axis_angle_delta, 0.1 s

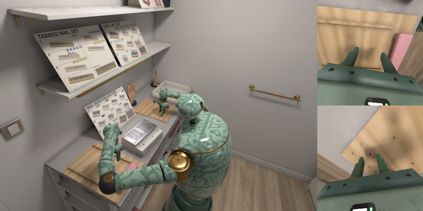R 485 -452 54, 0 0 -100, 87 -49 0, 36. L 517 211 106, 1 0 -100, -99 13 -1, 64. Base. Camera 12 754 971, 33 -77 -55, -90 -43 7

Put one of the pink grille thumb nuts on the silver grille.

right position: 0.1 0.2 -1.5; rotation: 0.92 0.18 -0.34 0.1
left position: 0.0 0.0 0.0
base: 0.0 0.0 0.0
